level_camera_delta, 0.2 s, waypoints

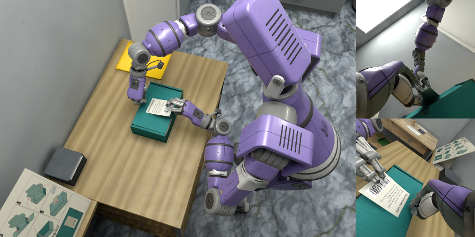R -165 1029 645, 7 98 19, -35 21 -91, 0, tips 14 40 123, 24 50 125, 6 49 125, -10 41 60. L -45 1016 600, -88 36 32, 34 93 -12, 27, tips 15 -25 124, 23 -67 126, 6 -67 125, -10 -40 66. Base. Camera 1994, -1 88 47, 100 2 0

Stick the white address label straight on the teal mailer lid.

R509490497500500500501t501503499i499500499m500498500r500500499 L496500502500500500501t500501501i500500500m500500500r500500499 B499500500
